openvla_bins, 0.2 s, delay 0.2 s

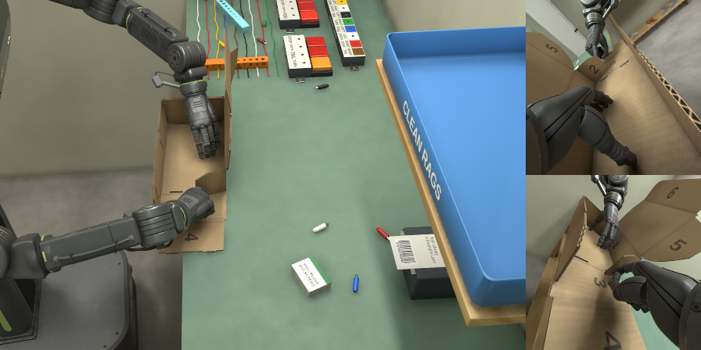R -139 86 1253, 14 46 88, 43 -83 36, 0, tips 28 66 79, 23 92 102, 5 34 54, -8 31 50, -18 32 46. L -154 -80 1406, 2 71 71, -31 -67 68, 81, tips 13 11 102, 18 -89 104, 3 -90 104, -11 -90 102, -23 -88 86. Base. Camera 1835, 0 -69 -72

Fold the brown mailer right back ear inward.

134 115 141 128 135 135 0 128 128 128 128 128 128 128 128 128 128 128 128 128 128 128 128 128 128 128 128 128 231 128 128 128 128 128 128 128 128 128 128 128 128 128 128 128 128 128 128
